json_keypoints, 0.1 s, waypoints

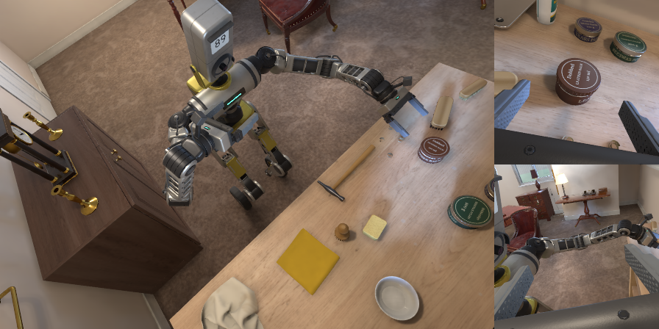R 369 -118 425, -23 95 -21, 97 24 3, 110. L 646 370 107, 87 3 -49, 5 -100 3, 107. Camera 830 -307 927, -52 17 -84, 63 74 -24
{"right": {"points": [396.9, -232.0, 449.3, 306.1, -133.7, 422.7, 432.1, -102.2, 426.3]}, "left": {"points": [541.1, 366.8, 165.6, 648.9, 306.9, 108.9, 642.2, 433.6, 104.5]}}

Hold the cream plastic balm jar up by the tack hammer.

{"right": {"points": [397.0, -232.0, 449.1, 306.1, -133.7, 422.6, 432.2, -102.1, 426.2]}, "left": {"points": [577.3, 355.1, 140.0, 690.8, 310.3, 80.5, 668.9, 435.4, 79.9]}}
